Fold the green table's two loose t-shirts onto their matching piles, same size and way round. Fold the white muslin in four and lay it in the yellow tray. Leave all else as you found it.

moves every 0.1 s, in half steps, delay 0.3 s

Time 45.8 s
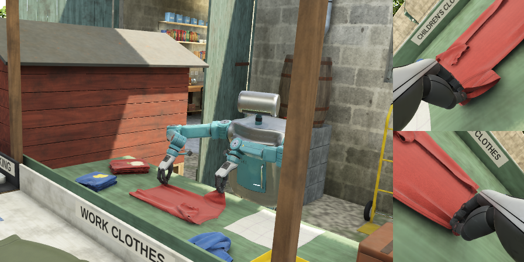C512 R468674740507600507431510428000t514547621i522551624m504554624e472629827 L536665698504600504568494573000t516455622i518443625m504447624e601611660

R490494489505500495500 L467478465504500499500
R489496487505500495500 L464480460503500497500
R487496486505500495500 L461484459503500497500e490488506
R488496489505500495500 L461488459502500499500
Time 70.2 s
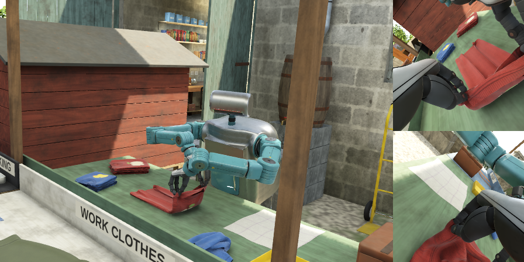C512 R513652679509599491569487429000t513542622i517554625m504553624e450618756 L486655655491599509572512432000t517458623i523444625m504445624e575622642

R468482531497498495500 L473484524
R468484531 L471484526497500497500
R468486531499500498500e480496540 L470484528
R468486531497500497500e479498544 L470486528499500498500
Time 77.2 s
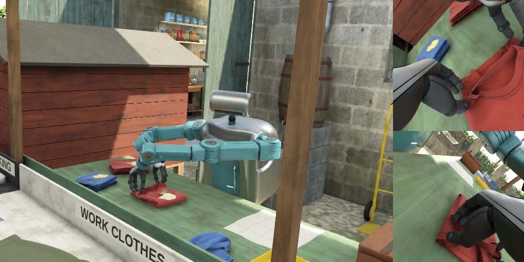C512 R461672732516597484569478432025t515527624i522566625m504567625e439634824 L438672700508599493573490432025t515473624i521433625m504433625e519620697

R488502507508500508500 L496502516517500516500
R486502507508500508500t500499500i500501500m500501500 L493504513515502516500m500499500e516518475
R483502510506500508500 L488504516513502515500e510512486
R482504514507500506500 L485502517513500514500t501501500i500499500e507514496
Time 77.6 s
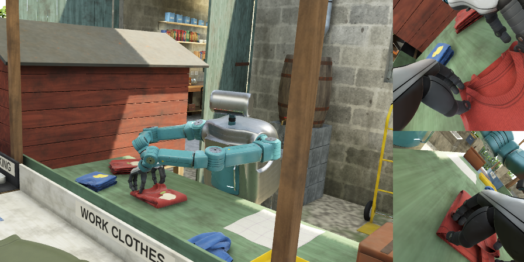C512 R458673733511599489571484431026t515527624i522567625m504567625e438633823 L437673704497600503573504432026t515474624i521432625m504433625e525625682

R480502516507500506500t500499500 L485502521513500514500e504518501
R480502516506500508500 L485504519513500514500m500499500e503516503
R482502514506500508500 L488504516513500514500t500501500e504516499
R489500510507500506500t500499500i500501500m500501500 L491502510511500513500t500501500i500499500m500499500e508516494
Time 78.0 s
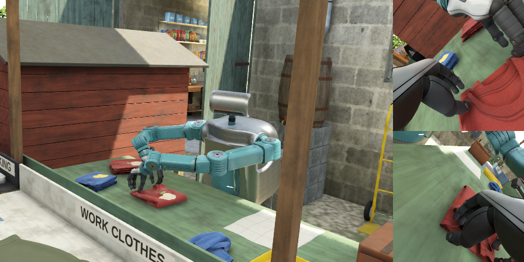C512 R455674735506600494571492430027t515526624i522568625m504568625e438632823 L434673708486598513571519432027t515474624i522432625m504432625e527629679

R495492505503508503500 L495494503506500508500e506508493
R500484500501514502500t500498500i500502500m500502500 L498486500503500503500t500502500i500498500m500499500
R502470499500518500500 L502472499
R507460498500518500500 L503462495m500499500
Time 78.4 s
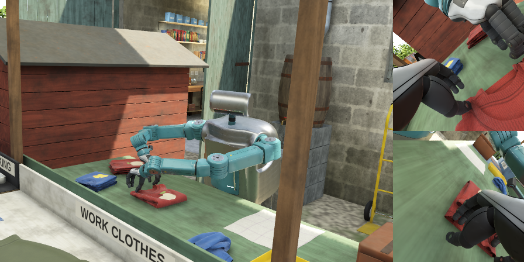C512 R451674739501600499572499430028t515525624i522568625m504569625e438631823 L431674711476595522569533435029t515475624i522431626m504431625e528632679

R511452497500518500500 L505452489m500499500
R512450495500518500500 L509452490e509466480
R507468496 L506468491
R503490497500504500500
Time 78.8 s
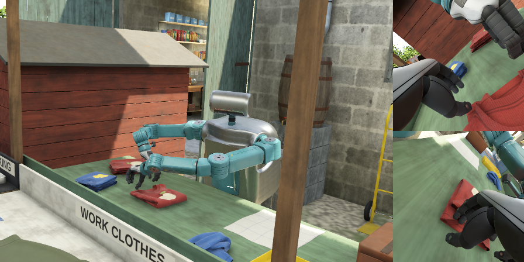C512 R451668738500600500563500422032t515523624i522570625m504570625e438628826 L431668711475594523568534435032t515477624i522429626m504430625e529630677

R500500498
R500500500
R502498499500502500500 L502500499
R504494484498514500500 L514496487
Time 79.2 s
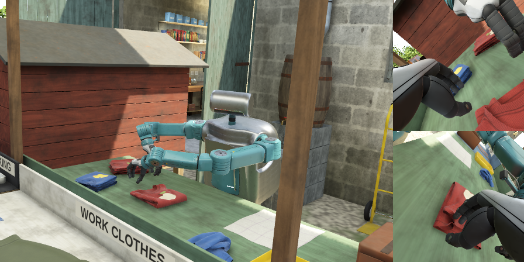C512 R453661738500600500556500417032t514523624i522570625m504570625e438626826 L433661709475594523568534435033t515477624i522429626m504429625e530625674

R505488470496526499500t501499500i499501500m500501500 L523494475501502502500t500501500i500499500m500499500
R509486463498532500500 L529494468
R511488464498532500500i500501500 L529496468502502500500t500502500m500499500
R511490466496534499500t500499500 L528496470502502500500m500499500
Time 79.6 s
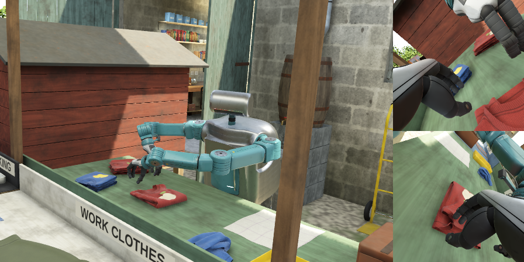C512 R453661736500600499552499415032t514523624i522570625m504570625e438626825 L434661708475594524568534435033t515477624i522429626m504429625e531626672

R510488467496534501500t500498500i500501500m500501500 L526496471501504502500i499499500m500499500
R512490468498534501500e494490476 L526496471501504502500t500501500m500499500
R512492470498532500500i500501500m500501500 L526498471504502501500t500501500i500498500m500499500
R513494470498532500500i500501500 L525498473504502501500m500499500
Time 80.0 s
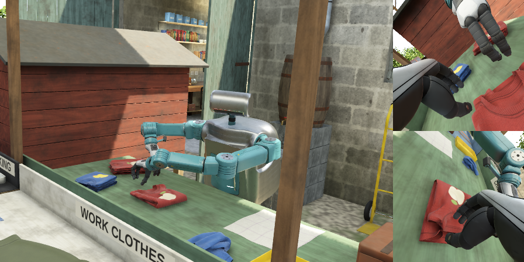C512 R455658728500600497530497404034t515523624i521571625m504571625e437625821 L440660701474593525567536435035t515478624i522428626m504428625e537627665

R513496470498534500500t500499500i500501500m500501500 L525498475t500502500m500499500e524500479
R515494471496534499500 L523498475501504502500i500499500m500499500e521498481
R515494473496534499500t500499500i500501500m500501500 L523498475i500499500m500499500
R516498475498534501500t500499500 L522500477502502500500m500499500
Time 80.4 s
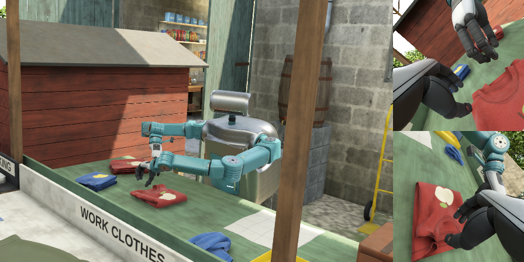C512 R458656722499600496505496400036t515521624i521572625m504572625e435624815 L445659695473592528565539434037t515479624i521427626m504427626e542629660

R518498476498534501500t500499500i500501500m500501500 L520500476502502500500t500501500i500499500m500498500
R518498476496532499500t500499500i500501500 L520500478501502502500i500499500m500499500
R518498476496532499500t500498500i500501500m500502500 L519500480501504502500t500502500i500498500m500499500
R518498478498534500500t500499500i500501500 L519500480i500499500
